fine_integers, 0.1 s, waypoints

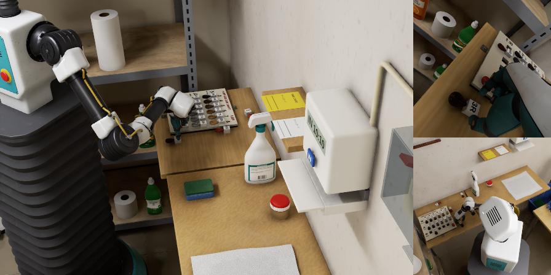R 362 -305 863, 3 4 -100, 67 74 5, 22, tips 15 21 124, 15 72 126, 6 44 75, -10 40 66, -21 39 59. Base. Camera -986 -1447 2092, 65 49 -58, 57 -82 -5
36223,-30479,86318,11337,29171,726,2173,1470,2131,12441,1539,7240,12563,606,4367,7451,-977,4015,6600,-2101,3873,5936,0,0,0

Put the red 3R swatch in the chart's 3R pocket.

36223,-30479,85518,11335,29169,727,1695,1470,2631,12441,1439,6640,12563,667,4370,7367,-980,4020,6617,-2073,3874,5935,3,-76,-1
